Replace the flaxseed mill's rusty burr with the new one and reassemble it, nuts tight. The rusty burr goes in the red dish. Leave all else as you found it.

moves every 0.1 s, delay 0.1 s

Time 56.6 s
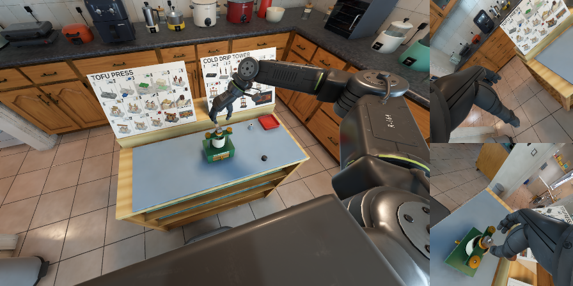C554 R505607354501600499405501470036t512515605i520563605m505564606r491534555l482533550e586553318 L363570261500600500529500404081t513510603i518411604m503411605r489410602l476412586e394533169 E483554

hold
hold
hold
hold
R501511499
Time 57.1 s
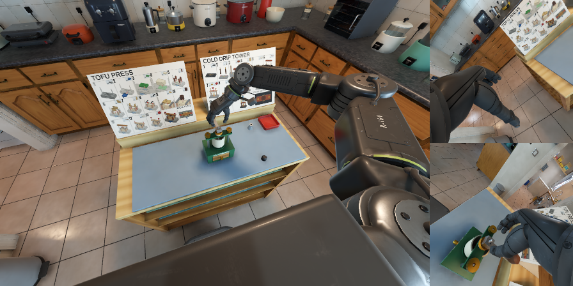C554 R504610354500600500405500470036t512515605i520563605m505564606r491534555l482533550e583555320 L362570261500600500529500404081t513510603i518411604m503411605r489410602l476412586e393533169 E483554

R501521499e497507501
R501528498e495509502
R501527499
R501519499
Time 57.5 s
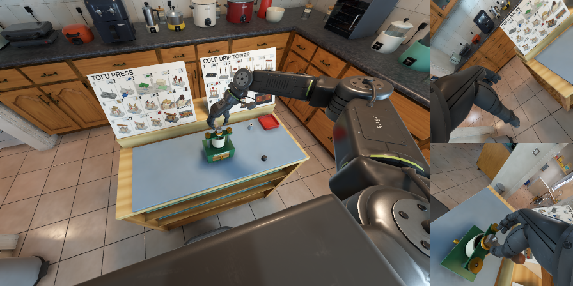C554 R504615354500600500405500470036t512515605i520563605m505564606r491534555l482533550e583557320 L363570261500600500529500404081t513510603i518411604m503411605r489410602l476412586e393533169 E483554

hold
hold
hold
hold
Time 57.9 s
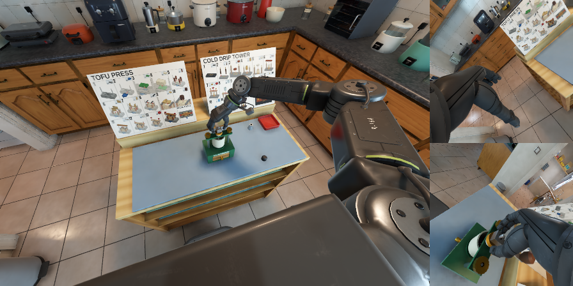C554 R504620354500600500405500470036t512515605i520563605m505564606r491534555l482533550e582559320 L363570261500600500529500404081t513510603i518411604m503411605r489410602l476412586e393533169 E483554

Rt500506500i500495500m500494500
hold
Ri500495500m500494500
Rt500505500i500495500m500494500
Rt500505500i500495500m500494500
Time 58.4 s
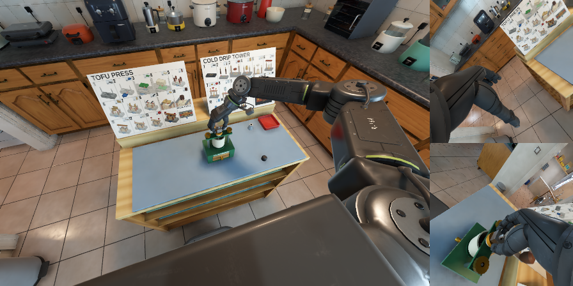C554 R504620354500600500405500470026t513520605i520559605m505558606r491534555l482533550e582559320 L363570261500600500529500404081t513510603i518411604m503411605r489410602l476412586e393533169 E483554

Rt500505500i500495500m500494500
Rt500500499i500495500m500498499
Rt500506498i500497499m500496498
Rt501515496i499494498m499492497r500500498l500500499
Rt502523492i498490496m499488495l500500498
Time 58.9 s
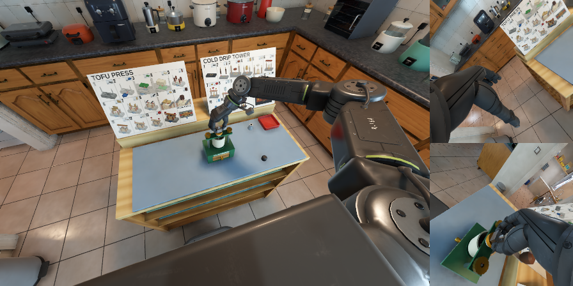C554 R504620354500600500405500470019t512523604i520554606m506554606r491534555l482533550e582559320 L363570261500600500529500404081t513510603i518411604m503411605r489410602l476412586e394533169 E483554

R502494499t503524491i498489496r500500498l501500498
R501484499m500487494r500500498l501501498
R500470499r500500498l501501498
R499457498t502522492i499488496r500500498
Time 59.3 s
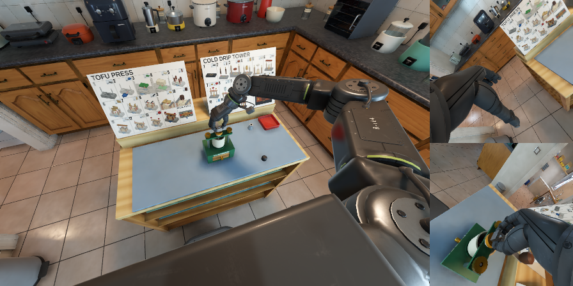C554 R504618354500600500405500470016t513525604i520554605m506554606r491534553l483533547e582558319 L363570261500600500529500404081t513510603i518411604m503411605r489410602l476412586e393533168 E483554

R491455489500505500500r500500498l500500498
R477462476500512500500e502477500 Le499501501
R461476462500520500500r500500498l500500498e496476502
R449489451500524500500 Le499499502
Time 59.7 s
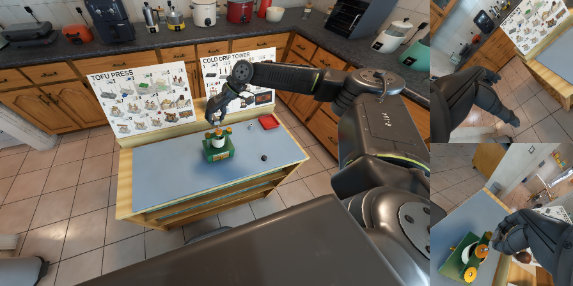C554 R499604350501600500403501477016t512524604i521553605m506554606r492534550l482533545e584552319 L362570261500600500529500404081t513510603i518411604m503411605r489410602l476412586e393533168 E483554

R443497445500527500500i498489496r500501498l500501498
R441501443501528501500e465477513
R442507443501530501500e452487516
R443514443501532501500
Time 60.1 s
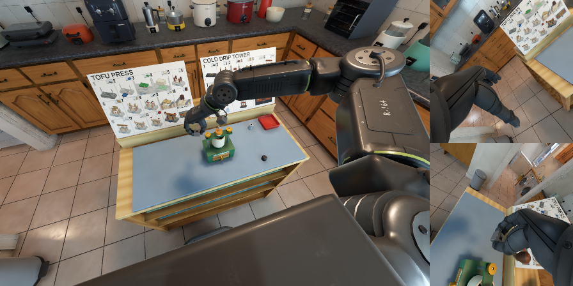C554 R481603333502600501400502508016t512524604i520553605m507554606r492535548l482534543e577543322 L363570261500600500529500404081t513510603i518411604m503411605r489410602l476412586e394532169 E483554

R446525447501531502500t504523492i498490497m498487494r500501499l500501500
R450539452501527502500
R459552461501519503500
R470565471e453554499
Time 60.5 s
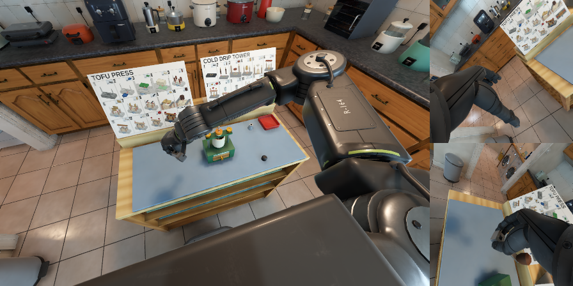C554 R463613316502600500409502541016t513524604i520554605m505553606r492536548l482535543e557547328 L363570261500600500529500404081t513510603i518411604m503411605r489410602l476412586e394532169 E483554

R482574481e467557493
R491579489e479555490
R497579494e487555487
R501576497501500500500e491551485
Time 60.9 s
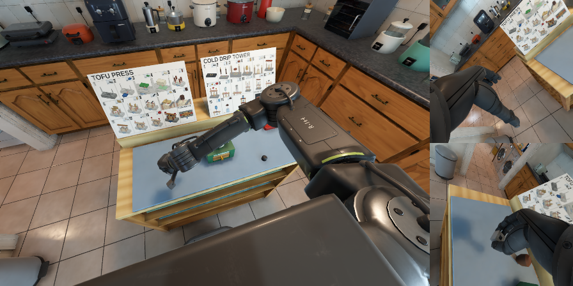C554 R456637310501600500411501546016t514524604i520554605m505553606r492536547l482535543e544565327 L363570261500600500529500404081t513510603i518411604m503411605r489410602l476412586e394532169 E483554

R502568498e493545484
R502558499t501523491i498489496e494537485
R502545499e495529487
R502532499
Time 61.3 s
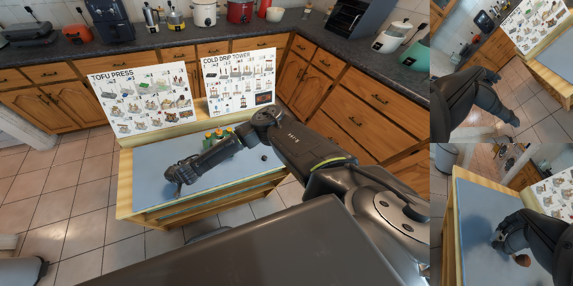C554 R456659309501600500411501546016t514524604i520554605m505553606r492536547l482535543e541580322 L363570261500600500529500404081t513510603i518411604m503411605r489410602l476412586e394532169 E483554

R502519499
R502509500
R502503500
hold
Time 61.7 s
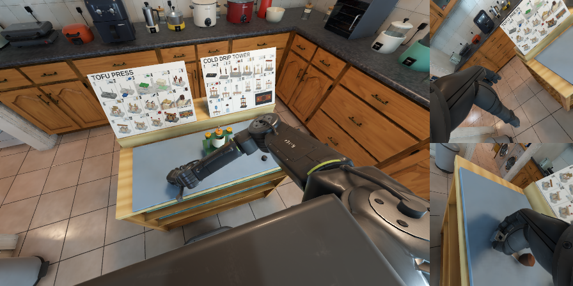C554 R456665309501600501411500546016t513524604i519554605m505553605r492536547l482535543e540585319 L363570261500600500529500404081t513510603i518411604m503411605r489410602l476412586e394532169 E483554

hold
Rt500512497i500494499m500494498
Rt500499500i500499500m500499500
Ri500501500m500501500
Rt500499500i499502500m500501500
Rt500499500i500502500m500502500
Rt500498500i500503500m500503500
Rt500491500i500510500m500510500r500500501l500498502
